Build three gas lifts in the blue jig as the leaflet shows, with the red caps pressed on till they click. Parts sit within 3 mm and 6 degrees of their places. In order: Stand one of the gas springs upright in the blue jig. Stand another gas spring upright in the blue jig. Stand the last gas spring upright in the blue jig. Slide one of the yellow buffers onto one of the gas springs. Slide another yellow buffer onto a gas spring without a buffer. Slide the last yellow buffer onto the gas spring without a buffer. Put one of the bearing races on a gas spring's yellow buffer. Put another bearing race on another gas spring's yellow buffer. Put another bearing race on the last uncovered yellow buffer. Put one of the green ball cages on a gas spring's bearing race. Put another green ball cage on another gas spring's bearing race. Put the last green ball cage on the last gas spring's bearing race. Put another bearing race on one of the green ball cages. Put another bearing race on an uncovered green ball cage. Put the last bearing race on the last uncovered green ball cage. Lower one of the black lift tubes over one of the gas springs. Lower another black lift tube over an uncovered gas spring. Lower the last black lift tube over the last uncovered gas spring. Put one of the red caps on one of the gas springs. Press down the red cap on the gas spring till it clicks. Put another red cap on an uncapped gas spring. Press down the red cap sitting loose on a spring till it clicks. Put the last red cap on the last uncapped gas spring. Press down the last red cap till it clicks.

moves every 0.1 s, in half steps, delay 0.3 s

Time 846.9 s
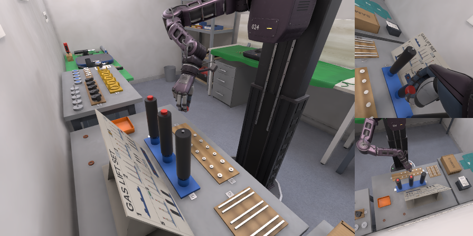C533 R504582391500600500450500414017t513525604i520554606m505555605r492535548l482535543e495518470

R494476396500498500500e531486407
R495484412e531486425
R496488436
R499494462498500502500
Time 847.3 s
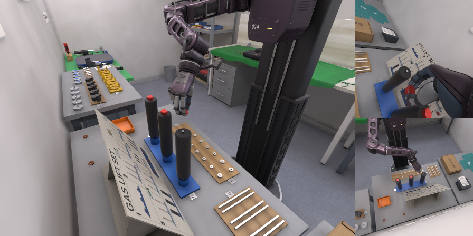C533 R503575369500600501450501413017t513525604i520554606m505555605r492535547l482536542e500515451

hold
R500500498
hold
hold
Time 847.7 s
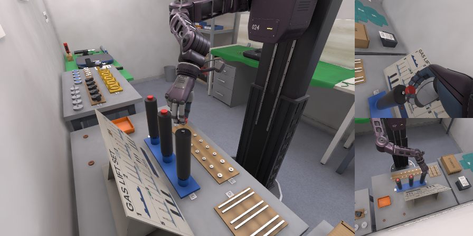C533 R502573357500600501451501413017t513525604i520554606m505555605r492535547l482536542e504514443

hold
hold
hold
hold
R504500500
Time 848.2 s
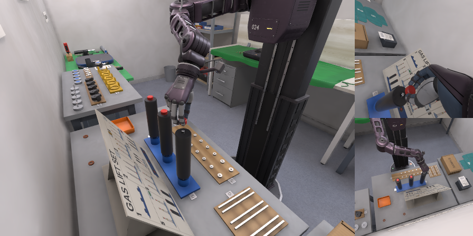C533 R502573357500600500451500413017t513525604i520554606m505555605r492535547l482536542e503514443

hold
R504498500
hold
R504502500
R504520500498500502500
R504536500496500504500t502510498r499501500
R502536500496500504500
R502528502
R502518500
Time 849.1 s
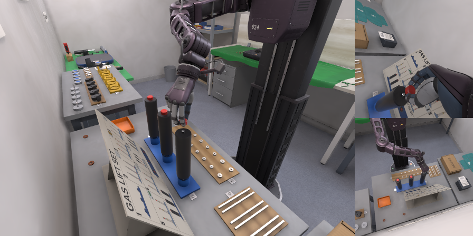C533 R502577357499600499451498413017t513525604i520554606m505555605r492536547l482536542e504516444

R504512500t501508498i499495499m500496499
R504506500t500503500i500498500m500499500
R502504500t500499500i500501500m500501500
Rt500497500i500503500m500503500
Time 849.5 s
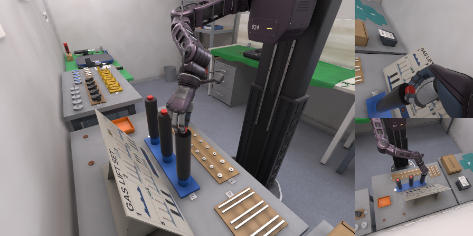C533 R502581357498600498451497413018t514524605i520554605m505555605r491536547l482536542e505520444

Rt500495500i500505500m500505500
Rt500493499i499507499m500508499r500498502l500499503
Rt499496500m500504500r500499503l501497503
Ri500502500r500498506l500499503
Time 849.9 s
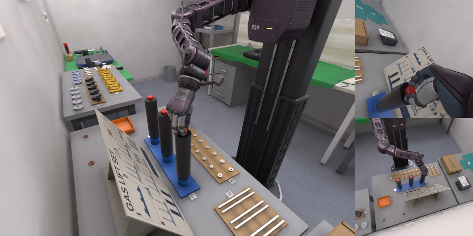C533 R502582358498600498451497413024t513521605i520557606m505558605r491536547l482536542e505520444

Rr500499504l501499504
R502494500m500499500
R502484498502500498500r500500502l501499503
R502480498l500499502
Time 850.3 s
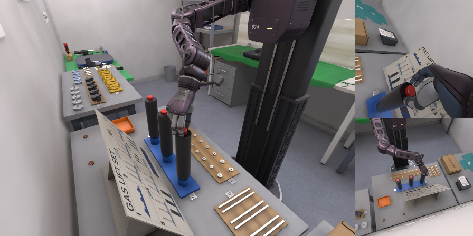C533 R502582357498600498451497413032t513517605i520562605m505562605r491534551l482534546e505520444

R502482498504500496500r500500502
R502488498t500500499l500500501
R502492498
Rr500500501
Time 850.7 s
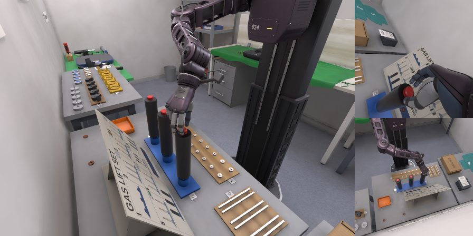C533 R502579357500600499451499413032t513517605i520561606m505561605r491534554l482532549e505518443

hold
Rt500504500i500494500m500495500
hold
Rt500504500i500493500m500495500
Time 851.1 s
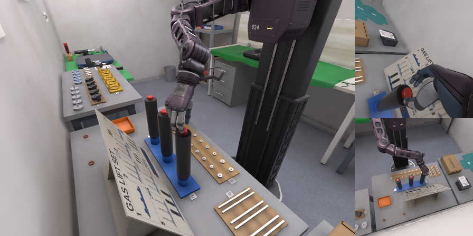C533 R502578357500600500451500413031t513517604i520561606m505561605r491534555l482533550e505517443

Rt500504500i500493500m500495500
Ri500493500m500495500
Rt500504500i499493499m500495500
Rt500504500i499493499m500495500
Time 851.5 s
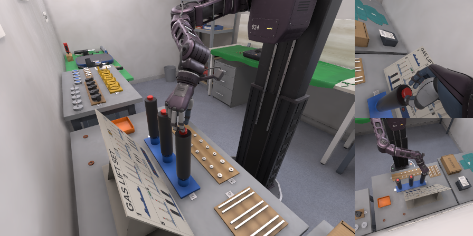C533 R502578357500600500451500413020t513521604i520553606m505555605r491534556l482533550e505517443

Rt500504500i500494500m500495500
Rt500504500m500495500
Rt500504500i500496500m500495500
Rt500504500m500495500
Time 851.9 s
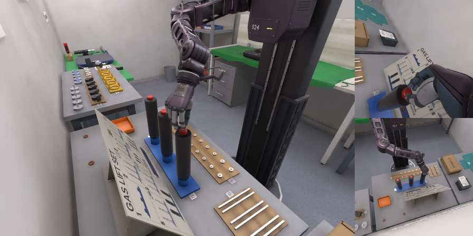C533 R501578357500600500451500413009t513526604i520545605m505549605r491534556l482533550e505517443

Rt500504500m500495499
R502502500t500504500m500497500
R502508500t500504500
R502514500t500505500
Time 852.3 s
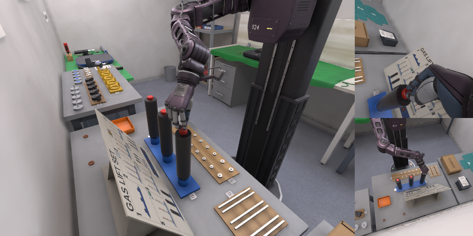C533 R501578357500600500451500413000t513531604i520541605m505542605r491534556l482533550e505517443

R504516500e502500498
R504518500t501511496i498495498m499495497r500500499e504506496
R502524500t502518492i497491496m499491495r500500497l501500498e504510498
R500526500t503525487i496487494m499488493
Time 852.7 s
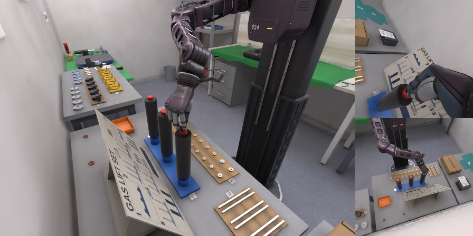C533 R502579357500600499451499413000t513534605i520542606m505542606r491534556l482533550e505518443

Rt504526485i496486493m499488492
Rt504525486r500500498l501500498
Rr500500498
Rr500500498l500500498
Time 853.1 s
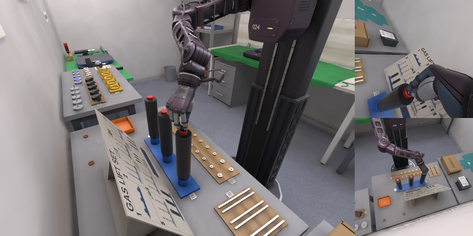C533 R502580357500600499451499413000t512538603i520539604m505539604r492534553l482533548e505518442

R500520502r500500498l500500498
R500504502r500500498
R504482504t504522488i496491495m499490494
R520458511t502510495i499499499m500500498r500501500
R543440524t500483503i501518503m501521503r500500503l500500501
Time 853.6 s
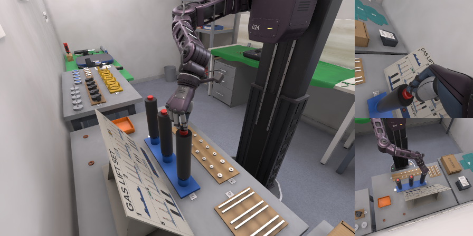C533 R502580357500600499451499413000t512539602i520538604m505539604r492533550l482533545e505518442

R567444536t500466503i500535502m501531502l500500504
R582452545i501529501m501532501r500499503e485470520
R582460545t500475500i499520499m500520499r500500502
R575466541i498509498r500500502
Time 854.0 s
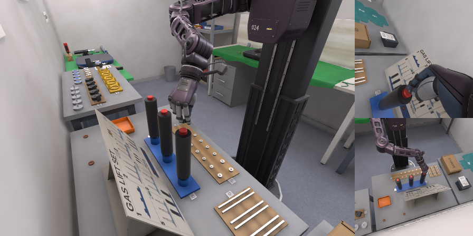C533 R509570361500600500451500413014t513528605i522554607m506556606r492533552l482533546e502513446

R557474530l500500501
R539482519l500500501
R522492509r500501501
hold
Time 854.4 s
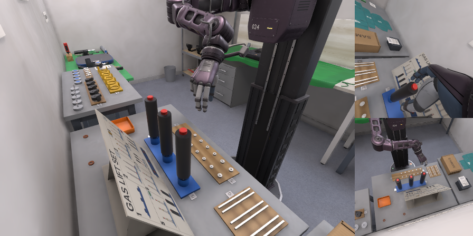C533 R522564369500600499451499413058t513504605i520574606m506575605r492533554l482533549e500509448

hold
R502500500
hold
hold
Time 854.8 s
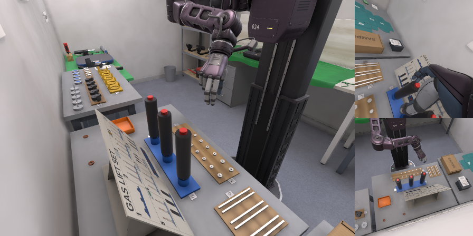C533 R525562371500600500451500413060t513503605i520576605m506576605r492534555l482533550e500509448

hold
hold
hold
hold
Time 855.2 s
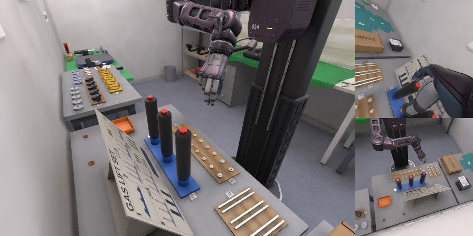C533 R525562371500600500451500413060t513503605i520576605m506576605r492534555l482533550e500509448

hold
hold
hold
hold
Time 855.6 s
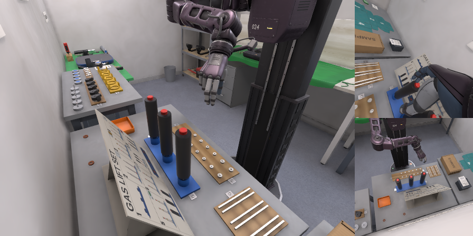C533 R525562371500600500451500413060t513503605i520576605m506576605r492534555l482533550e500509448

done
